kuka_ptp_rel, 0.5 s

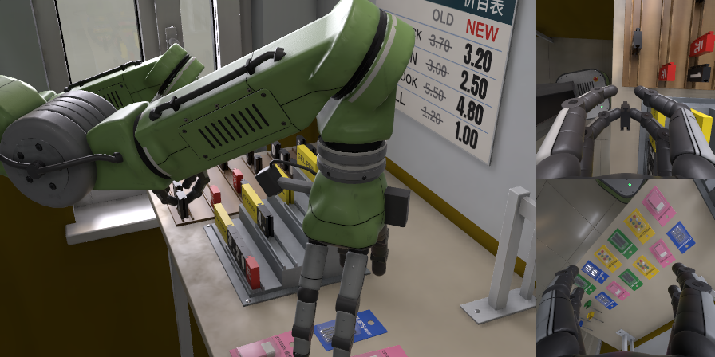R joints 49 -23 85 55 107 163 24, 336 -490 1052, 0 0 -100, 83 56 0, 126, tips 18 -74 147, 18 74 147, -18 74 147, -18 -74 147. L joints -39 -11 39 82 93 159 -50, 389 33 926, 6 28 -96, 98 -21 0, 22, tips 19 19 146, 18 -19 147, -18 -12 145, -18 12 146. Torso joints 807. Base. Camera 30 -833 1429, 48 75 -46, 84 -55 -2

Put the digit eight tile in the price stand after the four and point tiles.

R: PTP_REL {A1 -0.02, A2 -0.25, A3 0.21, A4 0.10, A5 -0.06, A6 0.06, A7 -0.03}
L: PTP_REL {A1 -5.11, A2 20.36, A3 1.24, A4 -21.90, A5 -2.24, A6 3.09, A7 1.89}
L: GRIP(22.8)
